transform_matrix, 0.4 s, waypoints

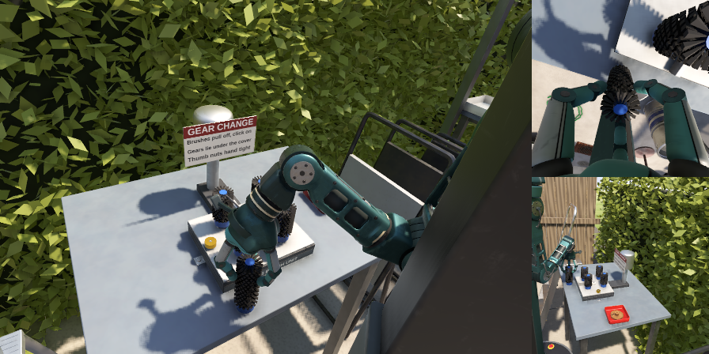R 2 327 116, 0 0 -100, 66 -75 0, 46, tips 0 -32 153, 27 16 153, -27 16 153. Base. Camera -390 206 624, 79 22 -57, 33 -94 10
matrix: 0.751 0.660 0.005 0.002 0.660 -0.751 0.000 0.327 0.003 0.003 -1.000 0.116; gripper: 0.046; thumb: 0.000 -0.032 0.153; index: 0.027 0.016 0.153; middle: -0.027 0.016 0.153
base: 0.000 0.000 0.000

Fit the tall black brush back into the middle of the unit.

matrix: 0.751 0.660 0.005 0.002 0.660 -0.751 0.000 0.328 0.004 0.004 -1.000 0.126; gripper: 0.027; thumb: 0.000 0.004 0.134; index: -0.013 -0.008 0.124; middle: 0.013 -0.008 0.124
